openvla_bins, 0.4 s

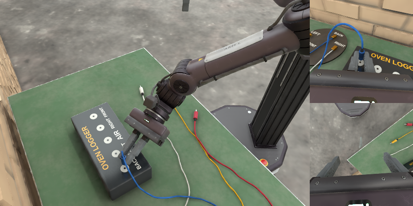R 102 -356 861, 0 67 74, -4 74 -67, 110. L -75 140 652, -57 81 -16, -78 -46 43, 12. Camera 683, 0 -68 -74

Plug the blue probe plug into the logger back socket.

128 128 128 128 128 128 255 128 129 128 128 128 128 0
